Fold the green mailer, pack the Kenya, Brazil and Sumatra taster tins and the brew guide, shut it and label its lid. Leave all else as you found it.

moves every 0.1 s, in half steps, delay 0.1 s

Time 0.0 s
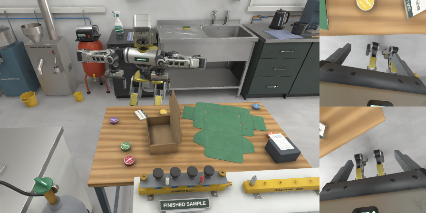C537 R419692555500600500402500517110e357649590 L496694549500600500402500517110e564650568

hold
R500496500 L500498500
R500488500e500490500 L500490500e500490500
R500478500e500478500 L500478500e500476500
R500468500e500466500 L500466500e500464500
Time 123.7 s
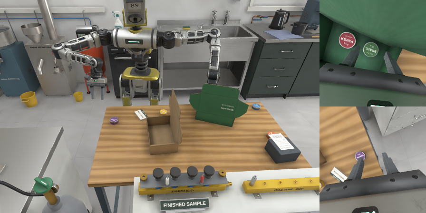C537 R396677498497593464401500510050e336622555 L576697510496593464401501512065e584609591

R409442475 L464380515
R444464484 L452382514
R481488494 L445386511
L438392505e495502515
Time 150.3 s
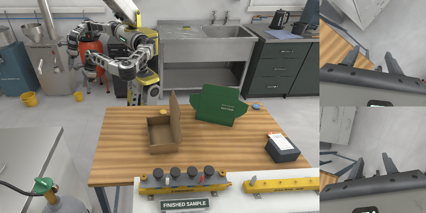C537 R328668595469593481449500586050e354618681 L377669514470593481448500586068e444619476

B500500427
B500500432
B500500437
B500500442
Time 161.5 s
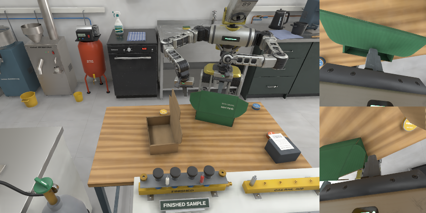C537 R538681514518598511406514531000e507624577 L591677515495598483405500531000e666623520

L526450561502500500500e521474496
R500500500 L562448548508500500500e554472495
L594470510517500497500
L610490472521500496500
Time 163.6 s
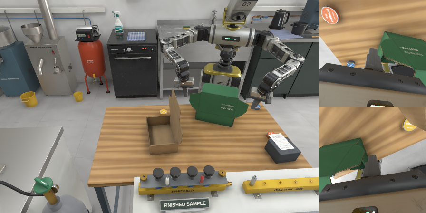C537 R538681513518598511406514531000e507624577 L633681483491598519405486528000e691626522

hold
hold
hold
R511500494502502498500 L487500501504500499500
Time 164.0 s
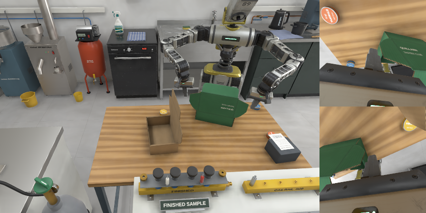C537 R538681513518598511406514531000e507624576 L632681483491598519405486529000e690626522

R520500490506502499500 L477500503507500497500
R520500490 L477500503
R515500497 L485500503502500500500
R511500506502500498500 L494500509502500500500
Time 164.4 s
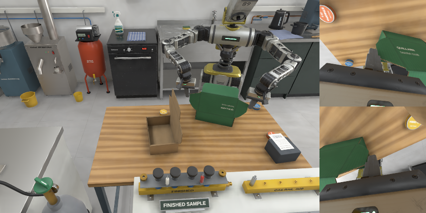C537 R541681512518597513406513533000e510624573 L629681484493597522405487528000e685626521

R511500515505500497500 L498500520504500499500
R519502526513500495500 L499500533515500497500
R525502536522500490500 L501502545524500495500
R535504540529500488500e513504484 L495504552530500492500
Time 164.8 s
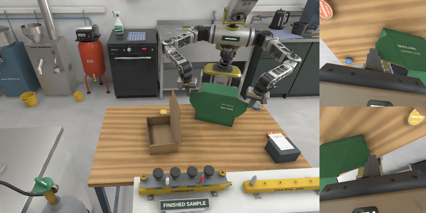C537 R543681516520596520407512534000e510625573 L629681488495596528404487527000e685627521

R543506540529500488500 L488504557532500492500
R550508533522500490500 L478508557524500495500
R554510526513500495500 L470510553515500497500
R556508516509500496500 L462510545509500498500
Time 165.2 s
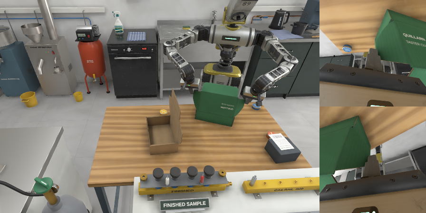C537 R552682524526589537408512536000e513627570 L627682499500589545404488524000e682630521

R554510505507500497500 L458510536506500499500
R541518488502500498500 L458516516
R528526475494500501500 L464526498497500504500
R516534491478500508500 L481534502478500508500e520504502
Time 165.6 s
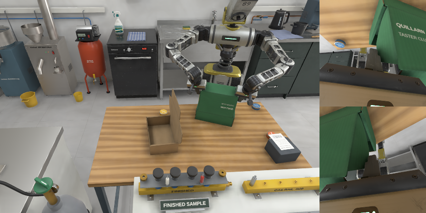C537 R561685523527588540408512537000e517629567 L619685505501588548404488524000e676632521

R513542515461500512500 L498542518461500512500e570504507
R511550527452500516500 L508550528450500514500
R509558526447498519500 L508558528446500515500
R501562527448498522500 L514562523446502513500
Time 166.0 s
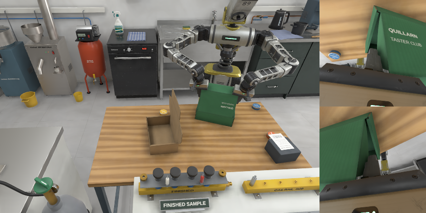C537 R564691526518598510407514533000e508630577 L619691508491598518405486528000e693633524

R492562529456500525500e475512540 L523562519448502505500
R480556535470502526500e486512526 L533558517458498497500
R477552540484502525500e497518514 L541552521474496488500
R484552539496502520500e503520505 L540552523487496485500
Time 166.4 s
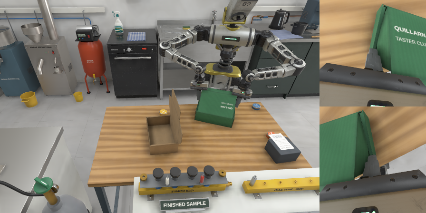C537 R562703532500598481405506530000e504633583 L624703512488598484405494532000e701637527

R495552534501502513500 L526552524494498489500
R501550527 L514550521
R504546519 L506546518
R499506504 L504508503
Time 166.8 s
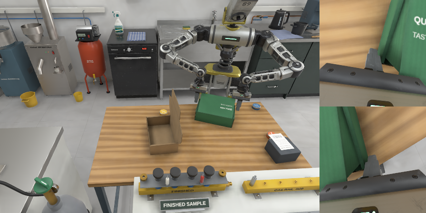C537 R561714539492598480405498531000e506638584 L629714517495598479405501530000e701642529

R491450486 L499450484
R481412474 L501412467
R473408472500500498500 L506408462502500502500e517444489
R459418489499500496500 L527418469e536448502
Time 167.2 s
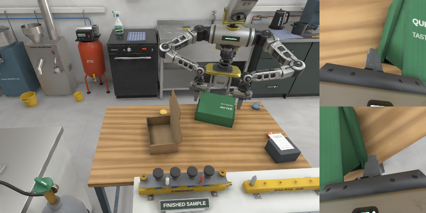C537 R558703536492598480405499531000e503631585 L629703513495598480405501531000e703635528

R443428517 L556428479
R463424521502500500500 L536436477509500498500
R507412504504500501500e497458493 L477436463520500494500
R550416488 L428438454528500492500
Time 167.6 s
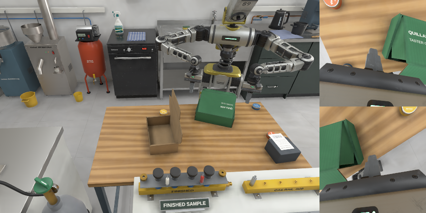C537 R550686538494598481405500531000e498622592 L636687507495599484405500530000e707627527

R576432487500500500500 L411444457531500490500
R597454498496500501500 L401462475526500491500
R607476504491500502500 L391488493522500492500
R609496507487500505500e570500410 L386514507515500495500
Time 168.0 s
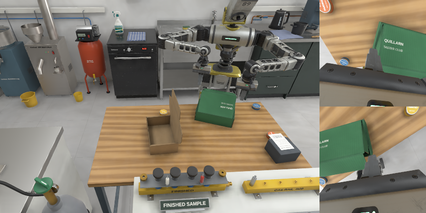C537 R568673536493598479405500531000e507619575 L616677500501600505405500531000e680624520

R609508507483500505500e582502413 L389534513511500496500
R609518507478500506500 L397552513507500497500
R607528506476500507500 L404568509
R579524504480500506500 L432560502
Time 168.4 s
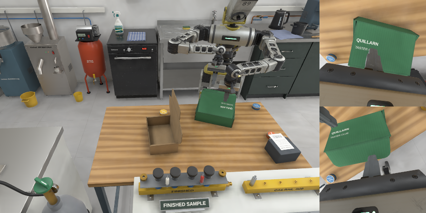C537 R591675538489593466405500531000e528621557 L593685503504599514405500531000e654629523

R536512502489500502500 L471530500
hold
L500502498
L500502498500500500500
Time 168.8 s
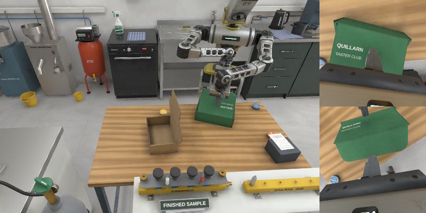C537 R598677538487591460405500531000e534623554 L586691503504599513405500531000e650630525

hold
hold
R498510498 L498508498
R495530495 L494522491
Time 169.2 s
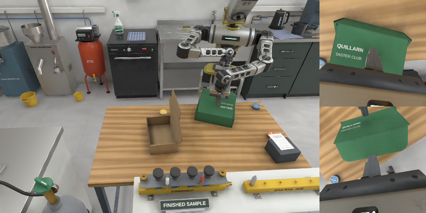C537 R598678538487591460405500531000e533623555 L586691503504599513405500531000e649631525

R493540492 L495528495
R496538491 L500526508
R498536491 L504518511
R499540494e500514502 L503510507
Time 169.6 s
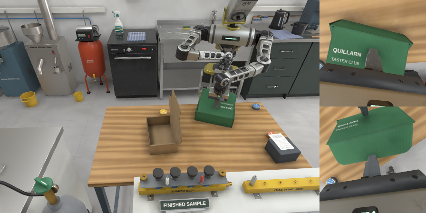C537 R597685536487591460405500531000e533628556 L586696503504599513405500531000e649633526

R497546493 L502508502e502498498
R496548489 L503508505e505496497
R493544484 L503508505
R492536478 L502506502
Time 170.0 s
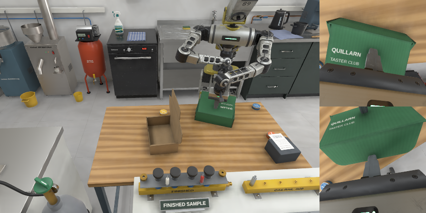C537 R597695535487591460405500531000e533632556 L586698504504599513405500531000e649633526

R491524474 L502506502
R489516473
R492516480 L502506502
R496522491 L503510505
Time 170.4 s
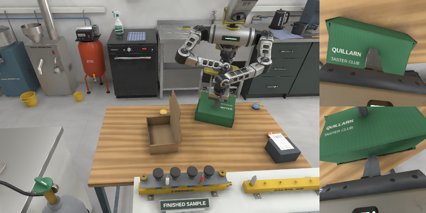C537 R595700530487591460405500531000e532633557 L586698504504599513405500531000e649633526

R500526500 L503516507
R502528502 L502518509
R502522502 L503518507
R502512500 L503520507
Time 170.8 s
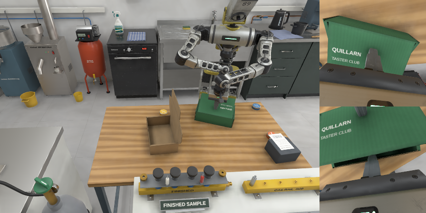C537 R595706530487591460405500531000e533637558 L587700505504599513405500531000e650635526

R506488520e505492495 L501520504498500502500
R518460553502502498500e508486491 L501520504496500501500
R519456555 L502520502493500503500
R510478531502500500500 L502520502491500502500
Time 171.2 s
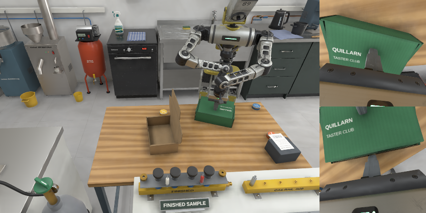C537 R597701537488591461405501531000e534635557 L587703506503599511405500531000e652636526

L500518500493500503500
L500520500
L500518500
L500518500
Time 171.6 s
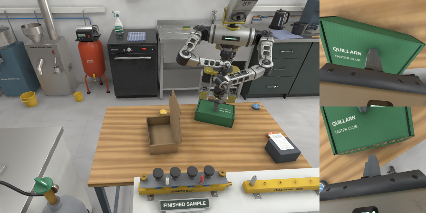C537 R598700539487591461405500531000e534635556 L587705506502600507405500531000e653637525

L500520498
hold
L500512500
L500498500
L500480500
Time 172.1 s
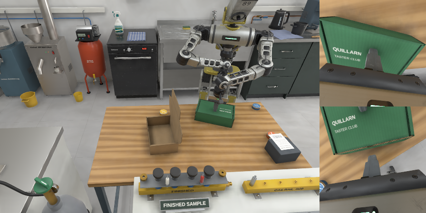C537 R598700539487591461405500531000e534635556 L587705506502600507405500531000e653637525

L500462500
L500464500
hold
hold
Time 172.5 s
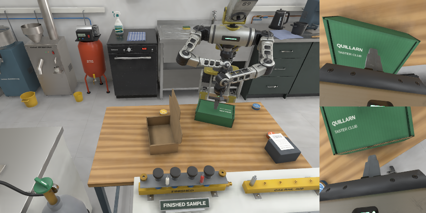C537 R598700539487591461405500531000e534635556 L587699506502600507405500531000e654634524

L500500500
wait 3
L502500500
hold
hold
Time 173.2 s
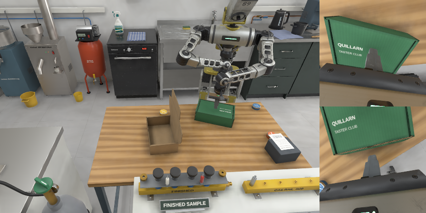C537 R598700539487591461405500531000e534635556 L587699506502600507405500531000e654634524

hold
R478474506 L536472485498500500536
R456450507502498500500 L574446469e572468476
R434456482502496498500 L602448454498502498500e594466479
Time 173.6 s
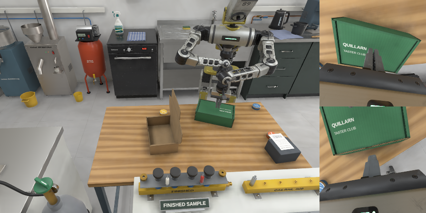C537 R593695540487591462405500531000e529632558 L595694503502600506405500531034e662631522

R420476453504496499500 L611468448497504495500e591472486
R411486436504494499500 L616478443491508492500
R412486434504494499500 L618480443482512486500
R414486435504494499500 L619480441470520475500
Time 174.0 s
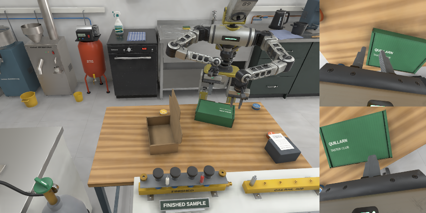C537 R575690528490593464404500527000e514624569 L619688492508600499407508536036e681626520

R419488440e464472537 L615478438460528465500
R449494463502498500500e479484522 L602478442453534460500e548466506
R482498486e494494507 L584478448448538456500e536464503
L569478455446540456500e525472505
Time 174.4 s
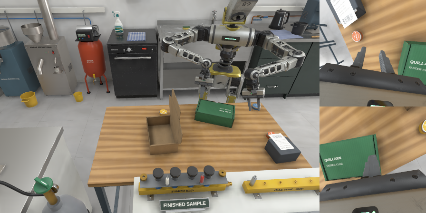C537 R564689520491593466403500525000e508621574 L641683479530588462425546547036e692619521

L557480461446538456500
L549478463446538456500
L541476468446538456500
L537476471445538458500
